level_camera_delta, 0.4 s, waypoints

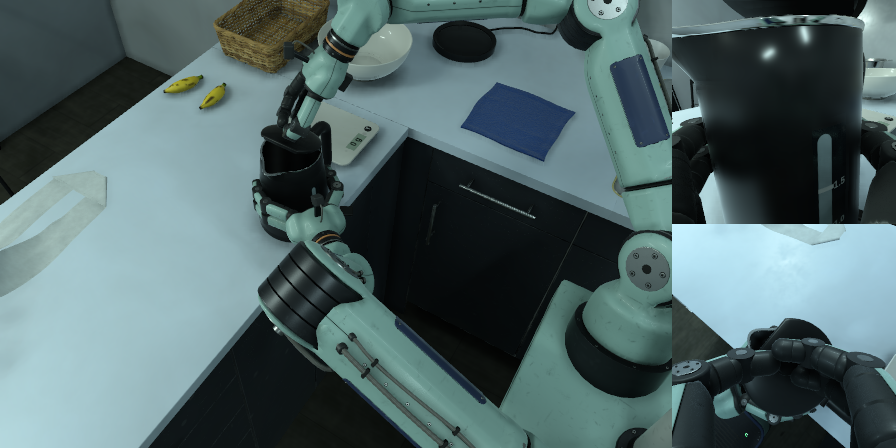R -87 746 847, -52 84 -17, -5 17 98, 0, tips 0 -15 158, 15 -2 156, -15 18 161. L -83 889 845, -38 8 92, 92 0 38, 127, tips 0 78 177, 15 -70 178, -15 -74 178. Camera 995, 1 77 64, 100 -1 0

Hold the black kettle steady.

R507484516471500519499t500512492i500497498m500483492 L499503500499500500485t500474503i500522501m500523501
